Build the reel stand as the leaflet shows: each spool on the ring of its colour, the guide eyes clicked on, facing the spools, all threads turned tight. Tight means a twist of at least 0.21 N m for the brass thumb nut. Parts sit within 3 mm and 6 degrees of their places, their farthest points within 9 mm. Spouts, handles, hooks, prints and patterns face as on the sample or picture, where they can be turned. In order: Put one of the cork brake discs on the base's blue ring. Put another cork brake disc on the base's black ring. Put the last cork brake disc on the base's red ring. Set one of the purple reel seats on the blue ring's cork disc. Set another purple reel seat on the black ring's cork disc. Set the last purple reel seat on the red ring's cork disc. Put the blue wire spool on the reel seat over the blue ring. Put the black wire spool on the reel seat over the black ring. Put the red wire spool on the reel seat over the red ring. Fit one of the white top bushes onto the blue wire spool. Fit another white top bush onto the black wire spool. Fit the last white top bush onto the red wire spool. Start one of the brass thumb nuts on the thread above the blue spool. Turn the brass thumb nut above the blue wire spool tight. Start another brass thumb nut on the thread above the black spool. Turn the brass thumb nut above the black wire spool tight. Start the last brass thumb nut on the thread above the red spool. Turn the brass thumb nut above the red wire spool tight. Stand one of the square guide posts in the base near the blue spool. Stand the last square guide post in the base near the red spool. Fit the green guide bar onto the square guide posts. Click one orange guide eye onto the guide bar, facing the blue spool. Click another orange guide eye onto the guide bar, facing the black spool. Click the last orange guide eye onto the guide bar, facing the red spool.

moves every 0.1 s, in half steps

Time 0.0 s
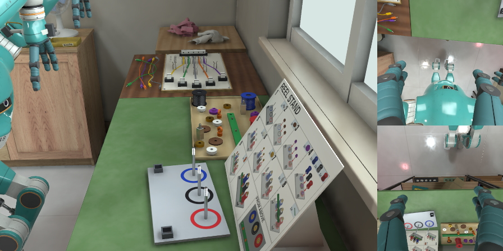C527 R403585498500600500495500600126t500425646i512574647m488574647e375558435 L414564569500600500506500400126t500575645i512426647m488426647e382541626

hold
B503499496
B510496487
B519491474
B529486460
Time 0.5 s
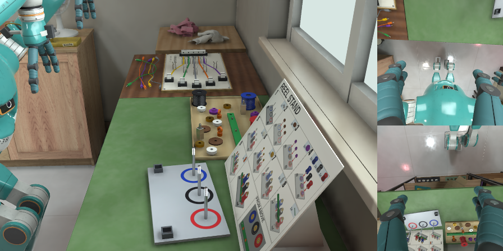C527 R406585491501600500501500600126t500425646i512574647m488574647e375558431 L420564561500600500500500400126t500575645i512426647m488426647e389541621

B538482449
B544479440
B549476434
B552474428
B554473425
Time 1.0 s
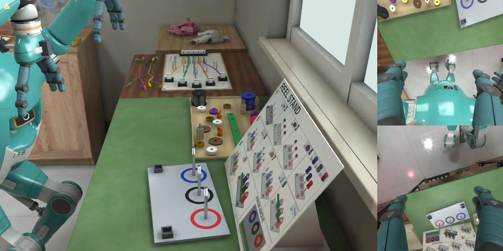C527 R415585455500600500525500597126t500425646i512574647m488574647e370558406 L446564519500600500476500403126t500575645i512426647m488426647e428541588

B553473425
B551474429
B548476434
B543479440
B536482450
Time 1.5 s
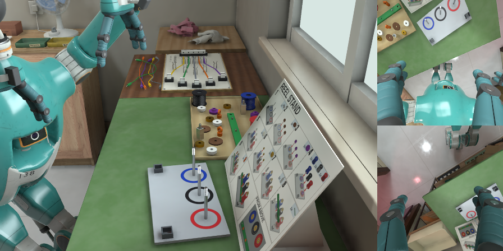C527 R414585416500600500549499587126t500425646i512574647m488574647e358558380 L461565471500600501452500412126t500575645i512426647m488426647e461541540

B528487461
B519491474
B510496487
hold
hold
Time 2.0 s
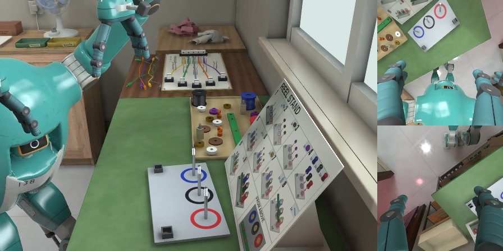C527 R412585406500600500555499584126t500425646i512574647m488574647e352558372 L463564458500600501446500416126t500575645i512426647m488426647e469541523

hold
hold
hold
hold
hold
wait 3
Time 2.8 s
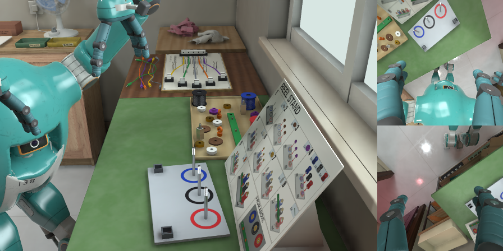C527 R412585407500600500554500584126t500425646i512574647m488574647e353558372 L462564458500600500446500416126t500575645i512426647m488426647e469541523

hold
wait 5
L508508509500496500500t500495500i500505500m500505500
L517516520500492500500t500488500i500512500m500512500
L531526535500486500500t500488500i500512500m500512500
L541536545500480500500t500490500i500511500m500511500
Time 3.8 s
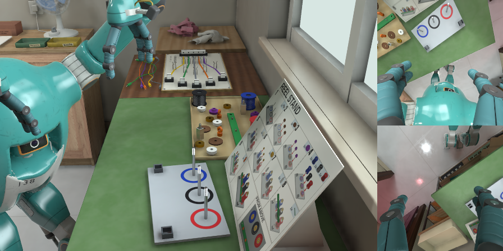C527 R412585407500600500554500584126t500425646i512574647m488574647e353558372 L467569464500600500453500412109t500564646i512438647m488438647e472543528

L550546556500476500500t500493500i500511500m500511500
L557552563500472500500t500494500i500511500m500511500
L559554567500472500500t500495500i500511500m500511500e524532579
L559554567500472500500t500494500i500511499m500511499e517532579
L559554567500472500500t500493499i500511494m500511494e514534574
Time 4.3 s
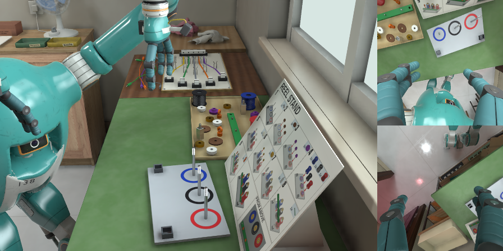C527 R412585407501600500554500584126t500425646i512574647m488574647e353558372 L481582479500600500475500403086t500556646i512452647m488452647e480552548

L559554567500470500500t500492500i500512490m500512490
L559554567500470500500t500491499i500511487m500511487
L559554567500472500500t500491495i500504493m500504493
L561554566500472500500t500491492i500503494m500503494
L561554566500472500500t500491489
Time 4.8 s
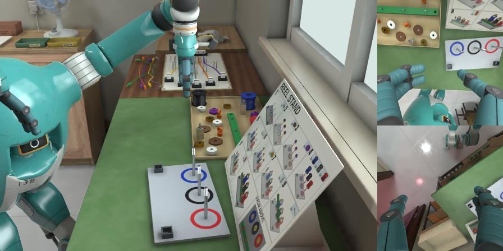C527 R412585407501600500554500584126t500425646i512574647m488574647e353558372 L499598500500600500505500400057t500541640i512466633m488466633e482563567

L559554567500472500500t500495493i500501498m500501498
L559554567502472499500t500496494
L553550561502470499500t500497496e488524541
L549550554500468500500t500497501i500503499m500503499e488520536
L542554547499476498500t500501502i500499500m500499500
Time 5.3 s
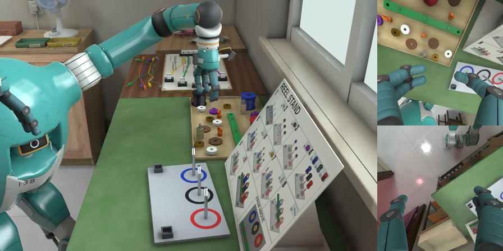C527 R412585407501600500554500584126t500425646i512574647m488574647e353558372 L514613517500600500533500405049t500534633i512468632m488468632e479571579

L536560541500484500500t500499500i500501500m500501500
L525562529500492500500t500500497i500499500m500499500
L518560517
L507544507i500499500m500499500
L501528502
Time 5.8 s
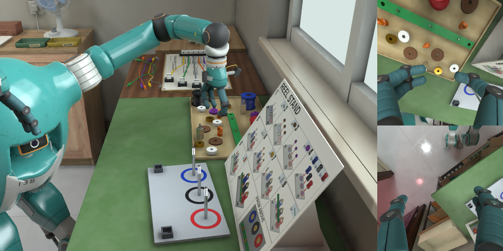C527 R412585407500600500554500584126t500425646i512574647m488574647e353558372 L519627522500600500537500407050t500534631i512467632m488467632e478576584

hold
L500504500
L500500500
hold
hold
L503516508
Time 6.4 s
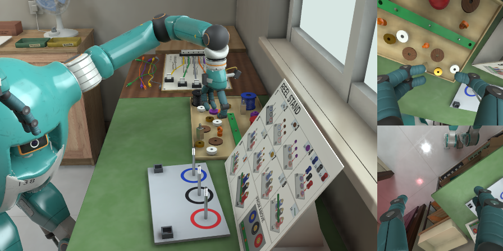C527 R412585407500600500554500584126t500425646i512574647m488574647e353558372 L519628522500600500537500407050t500534631i512467632m488467632e478577585

L508534516
L507548515
L504554510
L502556503
L501554502
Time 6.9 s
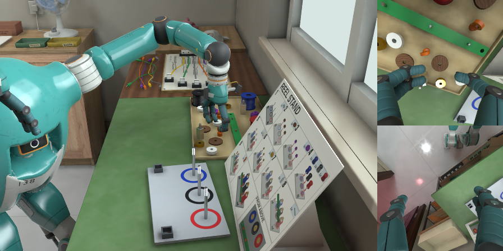C527 R412585407500600500554500584126t500425646i512574647m488574647e353558372 L520642525500600500537500407050t500534631i512467632m488467632e477580587

L500552500
L499548498
L499532498
L500518500
hold
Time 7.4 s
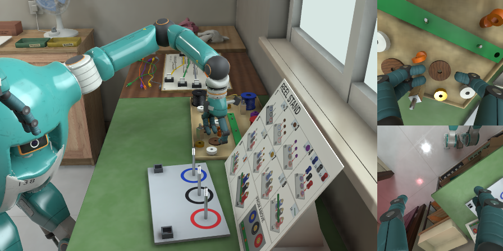C527 R412585407500600500554500584126t500425646i512574647m488574647e353558372 L520651525500600500537500407050t500534631i512467632m488467632e478581586

hold
hold
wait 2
L498512501
L498522501
L498518501
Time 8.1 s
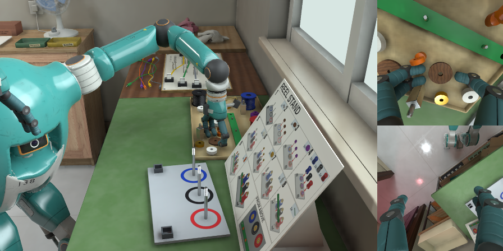C527 R412585407500600500554500584126t500425646i512574647m488574647e353558372 L520654525500600500537500407050t500534631i512467632m488467632e479582586

hold
hold
Lt500496499i500504499m500504499
L500502500t500495499i500505499m500505499
hold
Li500505499m500506499
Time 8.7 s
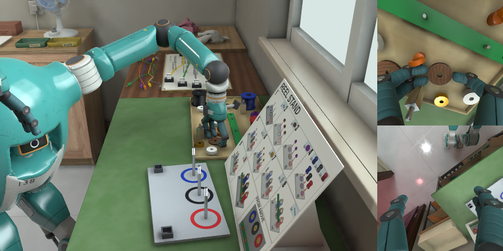C527 R412585407500600500554500584126t500425646i512574647m488574647e353558372 L519655525500600500537500407041t500530630i512471631m488471631e479582586

Lt500494500i500505500m500505500
Lt500496499i500501500m500501500
Lt500495498i500501499m500501499
hold
Li500503499m500503499
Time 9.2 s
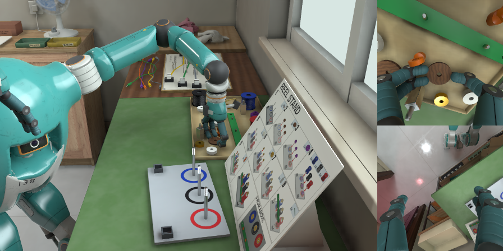C527 R412585407500600500554500584126t500425646i512574647m488574647e353558372 L519655525500600500537500407038t500527629i512472631m488472631e479582586

Lm500503499
L500498500t500497499
L500486500i500503499e500490496
L500470500
L499446498
L499426498
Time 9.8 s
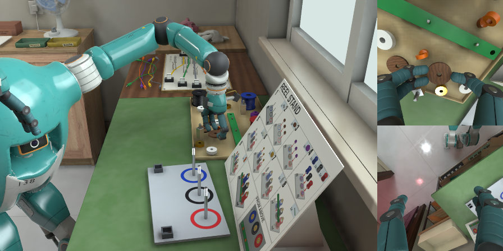C527 R412585407500600500554500584126t500425646i512574647m488574647e353558372 L519646525500600500537500407038t500527630i512472631m488473631e478580587

L497408492
L494402483501496502500
L486416464503484501500
L482436445502466499500
L477456434500446500500
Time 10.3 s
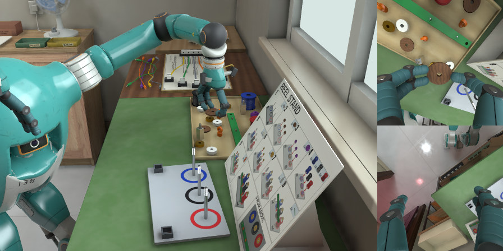C527 R412585407500600500554500584126t500425646i512574647m488574647e353558372 L516624516500600500554500416038t500527630i512472631m488473631e479575582

L475472426501432502500e520474449
L471484417501424502500e519468441
L467488407500422500500
L465492404500422500500
L466494405500422500500
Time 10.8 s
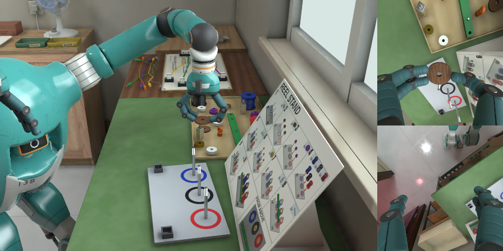C527 R412585407500600500554500584126t500425646i512574647m488574647e353558372 L508620492500600501596501471038t500527630i512472631m488473631e485568564

L471496421498424501500
L478500436498428501500e503478446
L482508445500450500500
L483516451500478500500
L489520471
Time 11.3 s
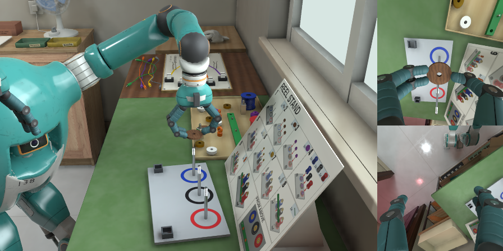C527 R412585407500600500554500584126t500425646i512574647m488574647e353558372 L502622476499600501599501515038t500527630i512472631m488473631e487564549

L496516490
L500510500
hold
hold
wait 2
L498506501499500498500
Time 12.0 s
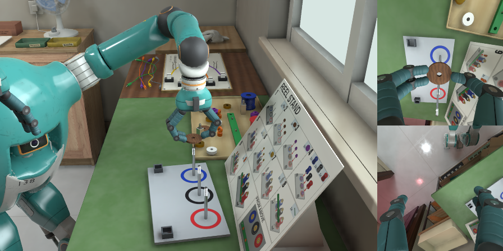C527 R412585407500600500554500584126t500425646i512574647m488574647e353558372 L502624475499600501599501515038t500527630i512472631m488473631e487564548

L499510503
L501512502
L501512502
L501512502
L501512502
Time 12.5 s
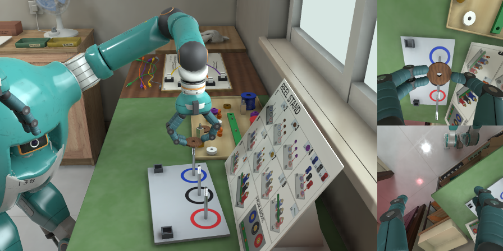C527 R412585407500600500554500584126t500425646i512574647m488574647e353558372 L502627476500600501599500515038t500527630i512472631m488473631e488565549

L499512503499500498500
L499512503
L500512500
L500512500
L500512500
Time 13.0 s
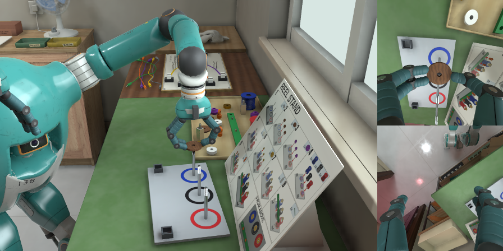C527 R412585407500600500554500584126t500425646i512574647m488574647e353558372 L502630476501600500599499515038t500527630i512472631m488473631e488567549

L500510500
L500506500
hold
hold
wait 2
L500512500
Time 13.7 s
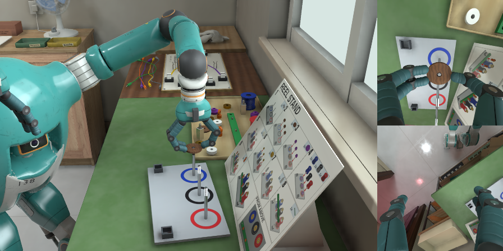C527 R412585407500600500554500584126t500425646i512574647m488574647e353558372 L502632476501600500599499515038t500527630i512472631m488473631e489567549

L500526500
L500546500
L500558500e506514494
L500562500
L500558500
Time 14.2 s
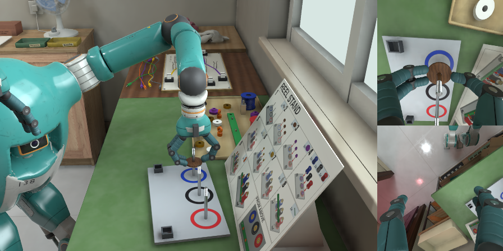C527 R412585407500600500554500584126t500425646i512574647m488574647e353558372 L502645476501600500599499515038t500527630i512472631m488473631e490571548

L500544500t500497500i500504498
L500528500
L500512500
hold
hold
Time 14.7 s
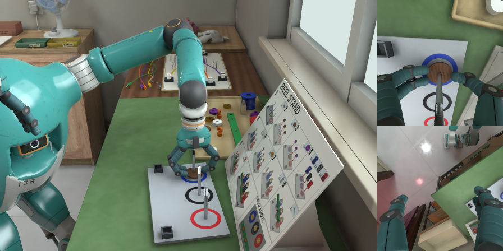C527 R412585407500600500554500584126t500425646i512574647m488574647e353558372 L502651476501600500599499515037t500528631i512473630m488473630e491573547

L500500500
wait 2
Lt500498499i500501500m500501500
L500498500t500500499i500501500m500501500
L500496500t500502500i500498500m500498500
L500492500t500503500i500497500m500497500
L500482500t500505500i500495501m500495500
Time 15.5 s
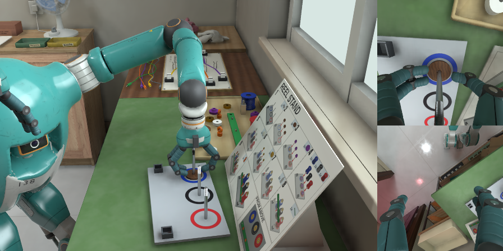C527 R412585407500600500554500584126t500425646i512574647m488574647e353558372 L502651476501600500599499515039t500528630i512473630m488473630e491573548

L500466500t500506502i500495502m500495502
L500444500t500504501m500496502
L500426500
L500410500i500499501e484464505
L502402506500502500500
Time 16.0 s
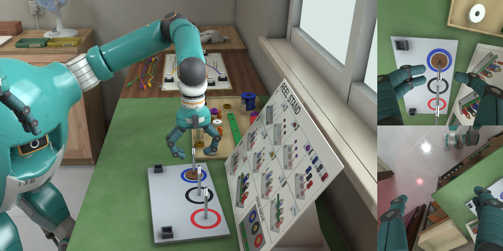C527 R412585407500600500554500584126t500425646i512574647m488574647e353558372 L502634476501600500599499515050t500534631i512467632m488467632e489567549

L504424536500518500500
L508458568502536499500
L513486591502550499500
L515504602501560502500
L513514606501564502500
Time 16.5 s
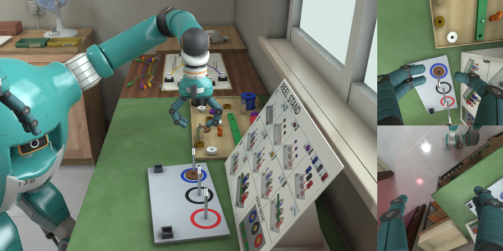C527 R412585407500600500554500584126t500425646i512574647m488574647e353558372 L504623495501600500598499480050t500534631i512467632m488467632e484569567

L513518606502562499500
L514516605502562499500
L514516605503562501500
L514516605501560502500
L513516603500562500500
